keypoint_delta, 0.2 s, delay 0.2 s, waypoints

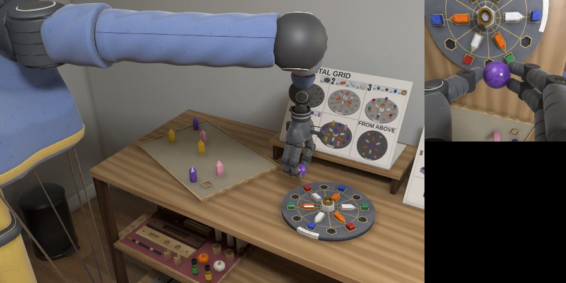R 227 829 1285, 0 100 -1, -67 -1 -75, 36, tips 0 -30 177, 15 29 178, -15 29 178. Base. Camera 981, -3 48 87, 100 7 0

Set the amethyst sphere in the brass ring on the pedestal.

R569540469496500488508500516t500510498i500494498m500491498 B500501500
